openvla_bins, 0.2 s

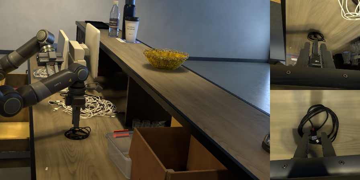R -240 132 1491, -9 96 27, 35 28 -89, 24. L -360 -51 1649, 26 91 -32, 86 -7 51, 20. Camera 600, 9 -96 -27

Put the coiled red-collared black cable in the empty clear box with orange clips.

131 118 127 122 188 145 56 128 128 128 128 128 128 47
